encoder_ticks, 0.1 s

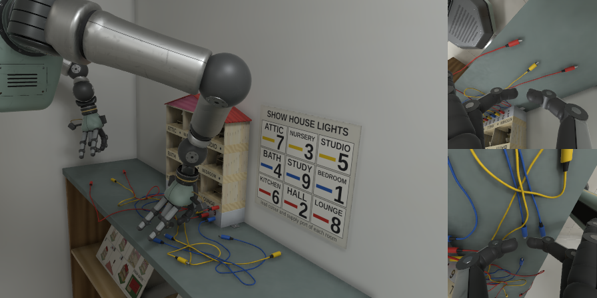R joints 71 48 -108 108 -52 -10 -43, 401 -175 47, -6 24 -97, -99 -12 4, 12, tips 0 -16 129, 23 100 132, 0 14 131, -23 103 129. L joints 87 81 -114 113 -51 -5 -21, 428 385 130, 16 -20 -97, 76 66 -1, 12, tips 0 16 129, 23 -102 129, 0 -14 131, -23 -103 129. Torso joints 874. Base. Camera -170 -1053 542, 62 74 -25, 77 -63 4
2859,2598,815,3277,1453,1929,1562,12,0,-16,129,23,100,132,0,14,131,-23,103,129,3042,2970,747,3338,1470,1989,1810,12,0,16,129,23,-102,129,0,-14,131,-23,-103,129,874,0,0,2048

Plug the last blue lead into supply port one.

2859,2595,815,3275,1452,1930,1558,13,0,-16,129,23,103,128,0,15,131,-23,102,130,3042,2970,747,3339,1470,1989,1810,12,0,15,129,23,-103,129,0,-14,131,-23,-102,129,874,0,0,2048
